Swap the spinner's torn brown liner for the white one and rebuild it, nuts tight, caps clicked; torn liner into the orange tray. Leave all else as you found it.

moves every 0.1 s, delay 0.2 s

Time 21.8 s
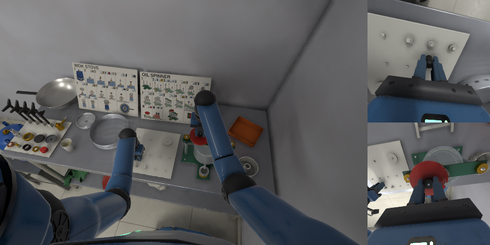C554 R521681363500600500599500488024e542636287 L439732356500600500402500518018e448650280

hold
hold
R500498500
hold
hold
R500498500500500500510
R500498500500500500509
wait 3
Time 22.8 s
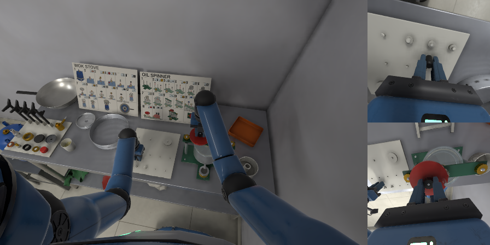C554 R521681363500600500599500488024e542636287 L439732356500600500402500518018e448650280

hold
R500500499500512500500
R500500499500535500500
R500500499500550500500
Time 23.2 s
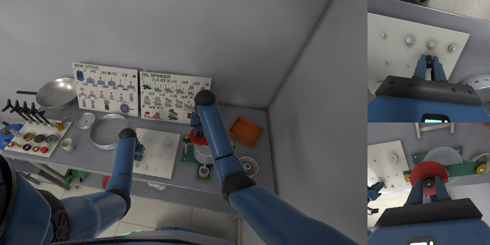C554 R521680363500600500599500485033e542636287 L439732356500600500402500518018e448650280

R500500499500554500500
R500500500500554500500
R500500500500554500500
R500500500500555500500
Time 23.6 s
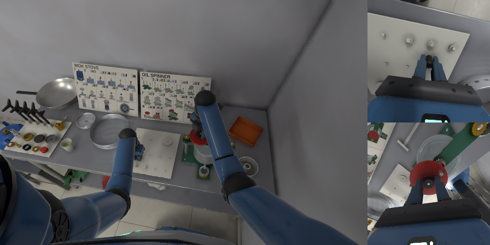C554 R521680363500600500562500422033e542636287 L439732356500600500402500518018e448650280

R500500500500555500500
R500500499500555500500
R500499499500555500500
R500500500500554500500
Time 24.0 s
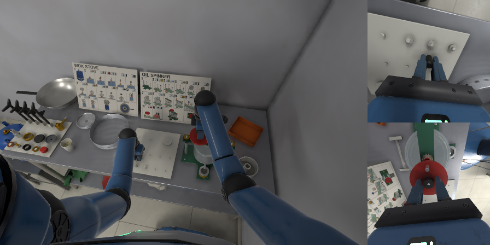C554 R521680363500600500483500401033e542636287 L439732356500600500402500518018e448650280

R500500500500554500500
R500500500500555500500
R500499500500555500500
R500499500500555500500
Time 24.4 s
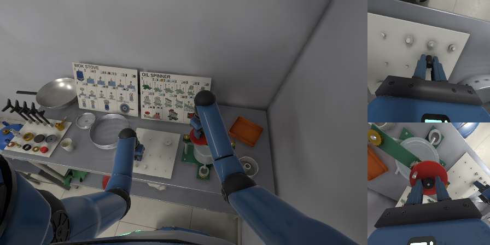C554 R521680363500600500415500447033e542636287 L439732356500600500402500518018e448650280

R500499500500555500500
R501500499500554500500
R501500499501554500500
R500500500501555500500
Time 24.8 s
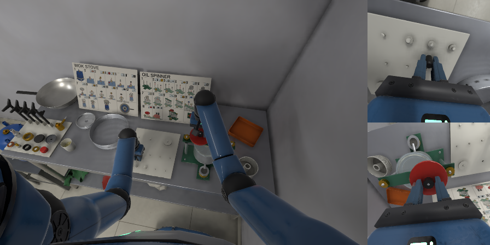C554 R521680363500600500404500529033e542636287 L439732356500600500402500518018e448650280

R500500500500555501500
R500500500500554501500
R500499500500554500500
R500499499500555500500
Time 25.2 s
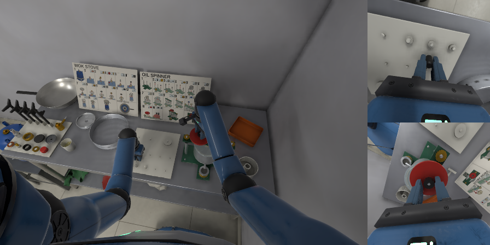C554 R521680363500600500458500591033e542636287 L439732356500600500402500518018e448650280

R500500499500555500500
R500500500500554500500
R500499500500554500500
R500499500500542500500
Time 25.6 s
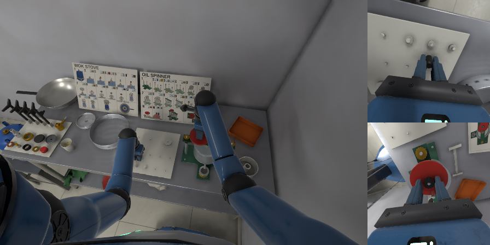C554 R521680362500600500540500592033e542636287 L439732356500600500402500518018e448650280

R500500500501520500500
hold
R500500499500500500500
hold
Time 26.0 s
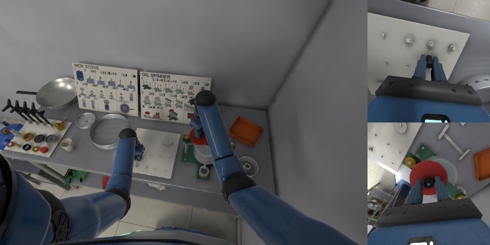C554 R521680363500600500579500562033e542636287 L439732356500600500402500518018e448650280

R500500500500500500467
hold
hold
hold
hold
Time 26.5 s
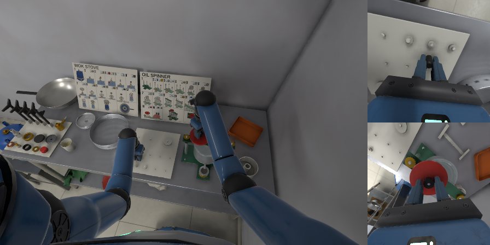C554 R521680363500600500579500562024e542636287 L439732356500600500402500518018e448650280

hold
R500499500500487500500
R500499500500465500500
R500499500500450500500
R500499499500446500500
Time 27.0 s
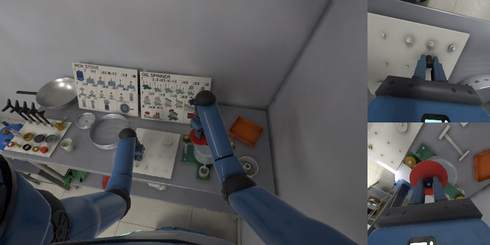C554 R521680363500600500573500568024e542636287 L439732356500600500402500518018e448650280

R500499499500445500500
R500499499500445499500
R500499499500446499500
R500499499500446500500
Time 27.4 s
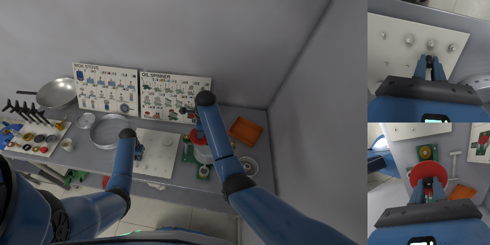C554 R521680362500600500502500600024e542636287 L439732356500600500402500518018e448650280

R500499499500445500500
R500499499500445499500
R500499499500445499500
R500499499500445500500
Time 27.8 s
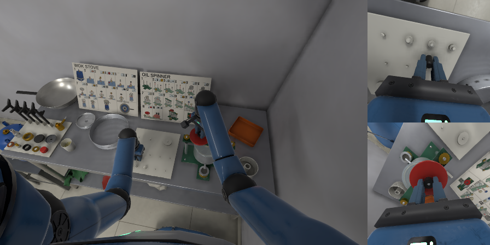C554 R521680363500600500427500568024e542636287 L439732356500600500402500518018e448650280

R500499499500445500500
R500499499500446499500
R500499499500446499500
R500499499500445500500
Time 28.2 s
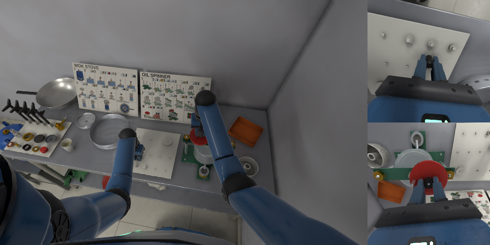C554 R521680363500600500401500490024e542636287 L439732356500600500402500518018e448650280

R500499499500445500500
R500499499500445499500
R500499499500445499500
R501499499500446500500
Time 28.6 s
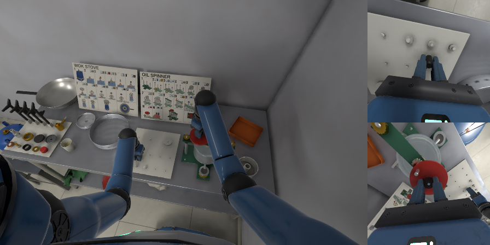C554 R521680363500600500441500419024e542636287 L439732356500600500402500518018e448650280

R501499499500445500500
R501499499500445500500
R500499499500445500500
R500499499500445500500
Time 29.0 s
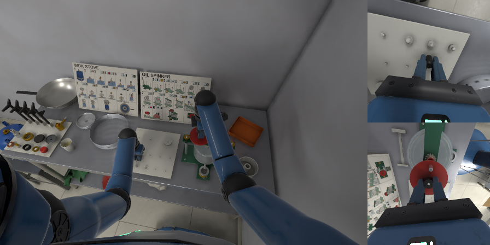C554 R521680363500600500522500402024e542636287 L439732356500600500402500518018e448650280

R500499500500446500500
R500499500500446500500
R500499500500458500500
R500499500500480500500
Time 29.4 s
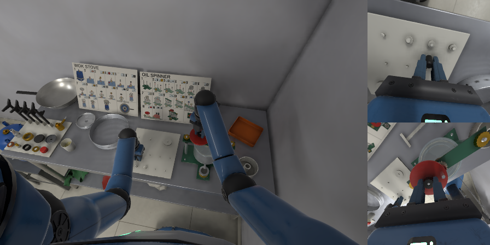C554 R521680363500600500588500452024e542636287 L439732356500600500402500518018e448650280

hold
hold
R500499500500500500510
R500499500500500500509
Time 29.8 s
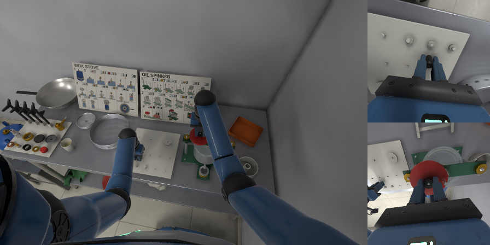C554 R521680363500600500599500488024e542636287 L439732356500600500402500518018e448650280

hold
hold
R500500499500504500500
R500500499500523500500
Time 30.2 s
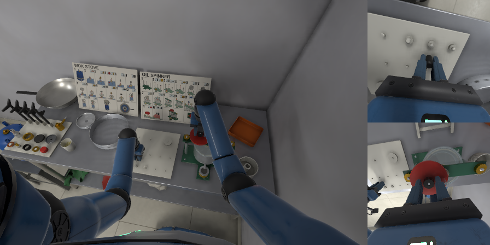C554 R521680363500600500599500488033e542636287 L439732356500600500402500518018e448650280

R500500499500544500500
R500500500501553500500
R500500500501555500500
R500500499500555500500
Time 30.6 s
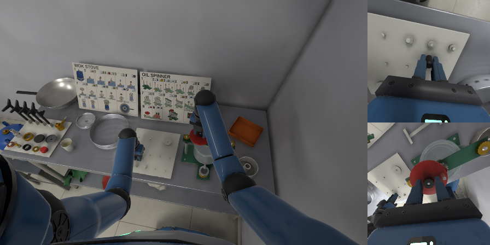C554 R521680363500600500584500445033e542636287 L439732356500600500402500518018e448650280

R500500499500554500500
R500500500500554500500
R501500500500555501500
R501499500500555501500
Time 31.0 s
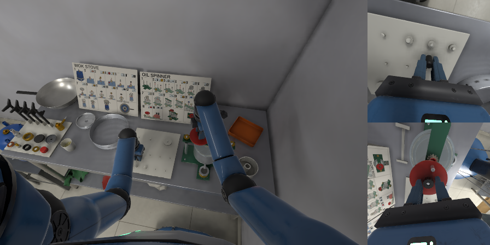C554 R521680362500600500515500401033e542636287 L439732356500600500402500518018e448650280

R500499500500554500500
R500500500500555500500
R500500499500555500500
R500500499500554500500
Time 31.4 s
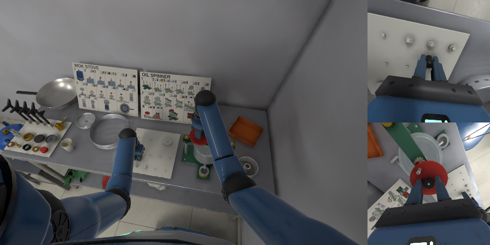C554 R521680363500600500436500423033e542636287 L439732356500600500402500518018e448650280

R500500500500555500500
R500500500500555500500
R500499500500554501500
R500499500500555501500
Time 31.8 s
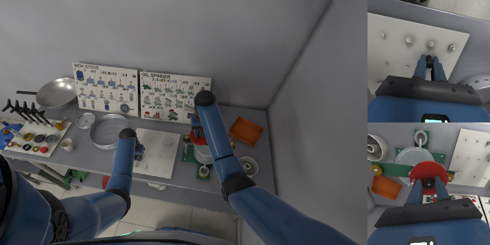C554 R521680363500600500400500498033e542636287 L439732356500600500402500518018e448650280

R500500500500555500500
R500500500500555500500
R500499500500554500500
R500499500500554500500
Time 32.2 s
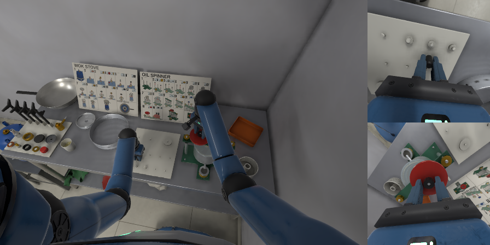C554 R521680363500600500432500573033e542636287 L439732356500600500402500518018e448650280

R500500499501555500500
R500500499501555500500
R500500500500554500500
R500499500500554500500
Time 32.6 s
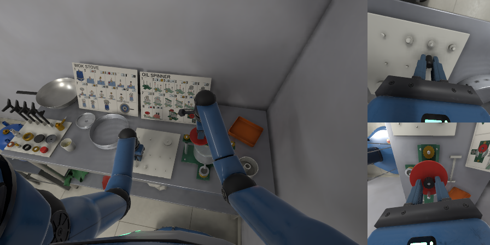C554 R521680362500600500510500600033e542636287 L439732356500600500402500518018e448650280

R500499500500551500500
R500500500500531500500
R500500500500510500500
hold
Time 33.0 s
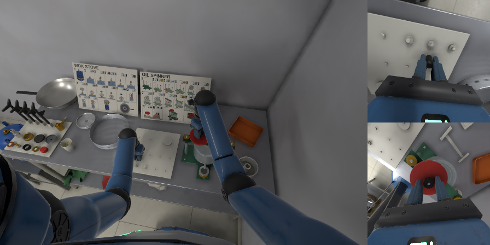C554 R521680363500600500576500565033e542636287 L439732356500600500402500518018e448650280

hold
R500500499500500500467
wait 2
R500499500
hold
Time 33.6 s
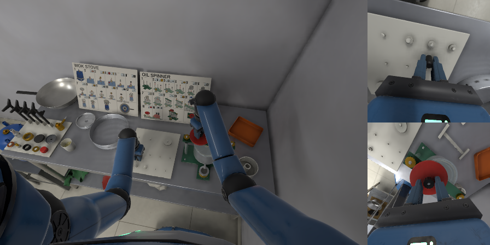C554 R521680363500600500579500562027e542636287 L439732356500600500402500518018e448650280

hold
R500499500500496500500
R500499500500477500500
R500499500500456500500
R500499500500447500500
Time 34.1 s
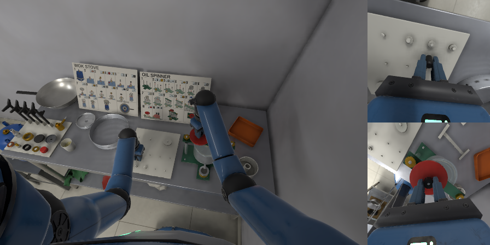C554 R521680363500600500577500564024e542636287 L439732356500600500402500518018e448650280

R500499500500445500500
R499499499500445500500
R499499499500445500500
R499499499500445500500
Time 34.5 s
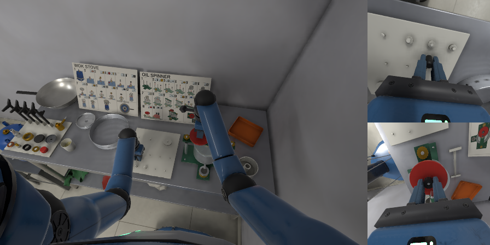C554 R521680363500600500513500599024e542636287 L439732356500600500402500518018e448650280

R500499499500445500500
R500499499500446500500
R500499499500446500500
R500499499500445500500
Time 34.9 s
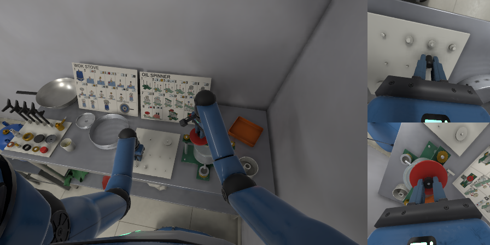C554 R521680363500600500434500575024e542636287 L439732356500600500402500518018e447650280

R500499499500445499500
R500499499500445499500
R500499499500445500500
R500499499500446499500
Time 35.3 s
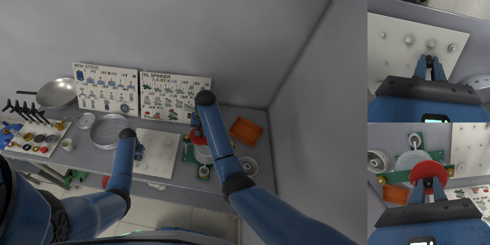C554 R521680363500600500400500501024e542636287 L439732356500600500402500518018e448650280

R500499499500446499500
R500499499500445500500
R501499499500445499500
R501499499500445499500
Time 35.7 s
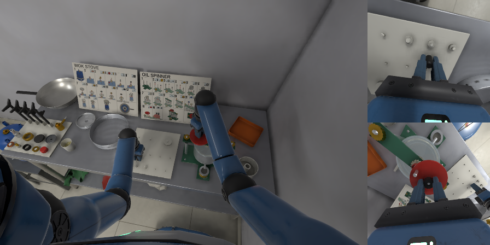C554 R521680363500600500433500426024e542636287 L439732356500600500402500518018e448650280

R501499499500445500500
R501499499500446500500
R501499499500446499500
R501499499501445499500
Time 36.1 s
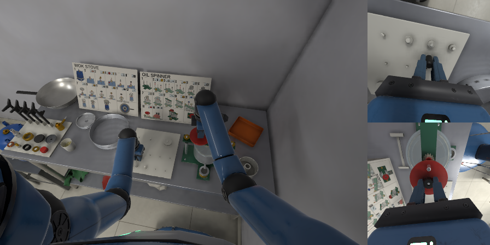C554 R521680363500600500512500401024e542636287 L439732356500600500402500518018e448650280

R501499500500445500500
R500499500500445500500
R500499500501449500500
R500499500500469500500
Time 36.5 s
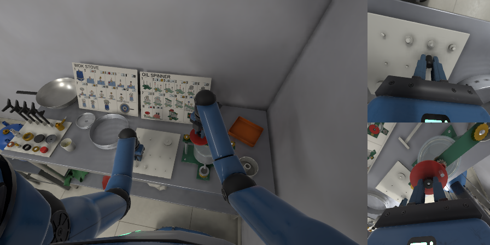C554 R521680362500600500582500443024e542636287 L439732356500600500402500518018e448650280

R500499500500490500500
hold
hold
R500499500500500500510
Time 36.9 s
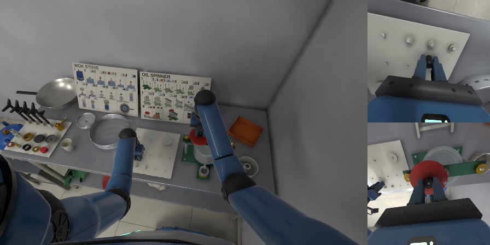C554 R521680362500600500599500488024e542636287 L439732356500600500402500518018e448650280

R500499500500500500509
hold
hold
hold
hold
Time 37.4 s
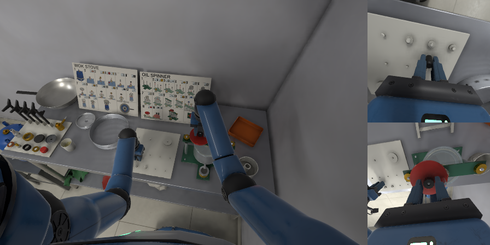C554 R521680363500600500599500488033e542636287 L439732356500600500402500518018e448650280

R500500499500513500500
R500500499500535500500
R500500500500549500500
R500500500500554500500
R500500500500555500500
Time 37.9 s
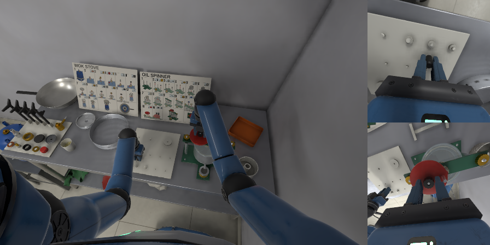C554 R521680363500600500593500463033e542636287 L439732356500600500402500518018e448650280

R500500500500555500500
R501500500500555500500
R501499499500554500500
R500499499500554500500
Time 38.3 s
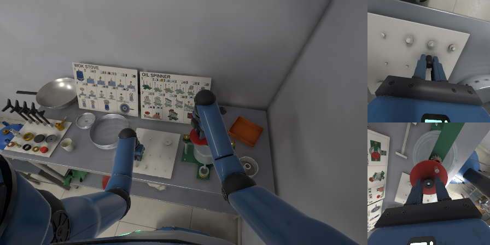C554 R521680363500600500535500406033e542636287 L439732356500600500402500518018e448650280

R499500500500555500500
R500500500500555500500
R500500500500555500500
R500500500500554500500
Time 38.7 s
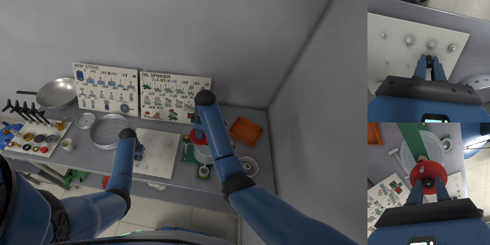C554 R521680363500600500453500412033e542636287 L439732356500600500402500518018e448650280

R500499499500554500500
R500499499500555500500
R500500500500555500500
R500500500500554500500
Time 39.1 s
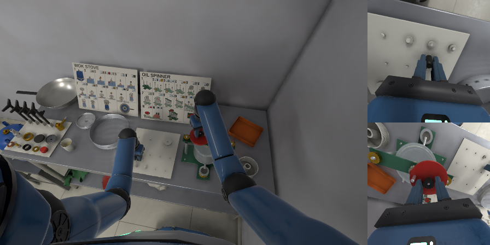C554 R521680363500600500403500477033e542636287 L439732356500600500402500518018e448650280

R500499500500554500500
R500499500501555500500
R500500500501555500500
R500500499500555500500
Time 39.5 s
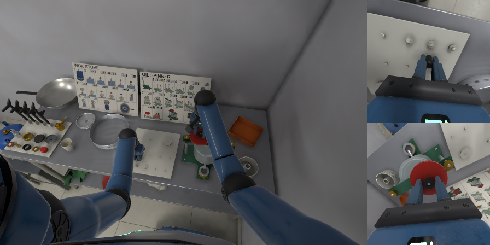C554 R521680363500600500418500557033e542636287 L439732356500600500402500518018e448650280

R500500499500554501500
R500500500500554500500
R501500500500555500500
R500499500501555500500
